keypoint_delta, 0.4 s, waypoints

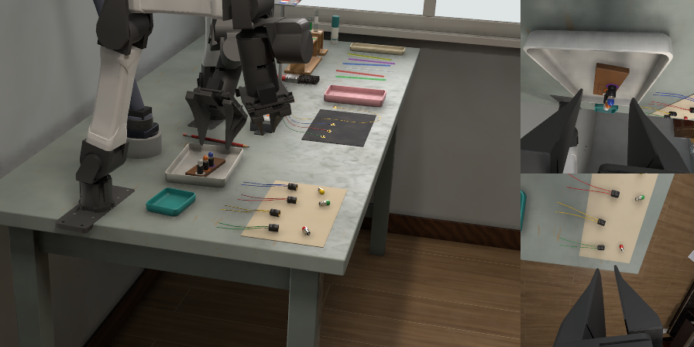R 26 517 1473, 20 97 11, 96 -21 19, 19. L -79 663 1786, -25 77 -59, 91 -2 -41, 60. Camera 714, 1 38 92, 100 -3 0

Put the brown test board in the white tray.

R500500500504499501496501499 L508446522501499499501499499
